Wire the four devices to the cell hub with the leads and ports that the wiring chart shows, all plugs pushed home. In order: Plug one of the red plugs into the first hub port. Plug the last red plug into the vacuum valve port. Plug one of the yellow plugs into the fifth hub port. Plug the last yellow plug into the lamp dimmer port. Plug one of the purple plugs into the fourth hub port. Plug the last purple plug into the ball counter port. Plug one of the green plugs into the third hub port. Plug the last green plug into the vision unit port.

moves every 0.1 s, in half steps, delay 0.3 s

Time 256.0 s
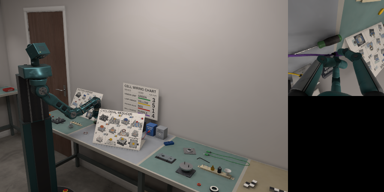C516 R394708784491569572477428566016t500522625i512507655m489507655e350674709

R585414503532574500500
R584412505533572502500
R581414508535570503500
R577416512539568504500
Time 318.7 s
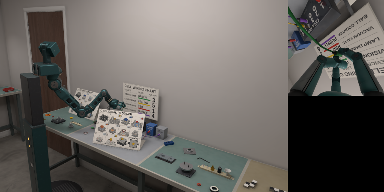C516 R459682768573549548507426567016t500522625i514508656m490506653e367679738

R514574469481504516500
R516552480489500513500
R516530493495498509500
R511512500
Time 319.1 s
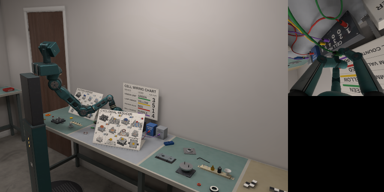C516 R462704761566569531523442578016t500522625i514508656m490506653e370677738

hold
hold
hold
R502504501497498501500
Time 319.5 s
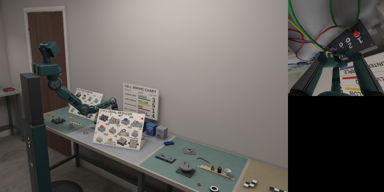C516 R465711759562573529525446581016t500522625i514508656m490506653e372675739

R506512502497494503500
R511522504494492504500
R516532504492490505500
R515534506492488505500
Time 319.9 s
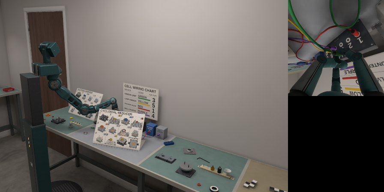C516 R465711759561574529525447581016t500522625i514508656m490506653e373674739

R514532503494490504500
R512526502497494503500
R507518503497498501500
R505508504
